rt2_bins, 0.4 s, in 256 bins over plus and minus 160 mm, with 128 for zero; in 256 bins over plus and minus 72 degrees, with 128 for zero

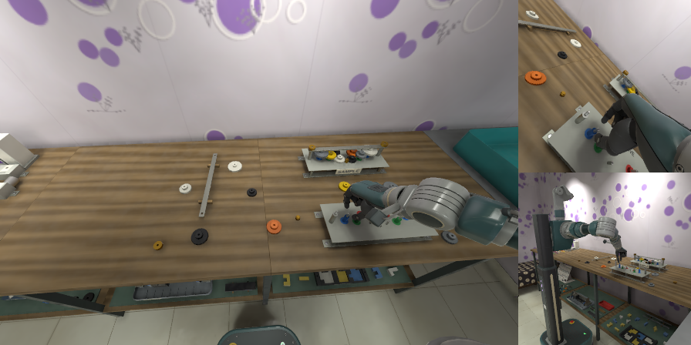R 399 -295 106, 3 2 -100, 97 25 3, 11, tips 15 28 124, 15 66 125, 6 44 72, -10 40 65, -22 40 59. Base. Camera 130 -11 592, 67 -5 -74, -7 -100 0

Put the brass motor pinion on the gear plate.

0 141 172 144 127 129 128 221 128 128 128 128 129 128 128 128 129 128 128 129 129 128 128 128 128 128
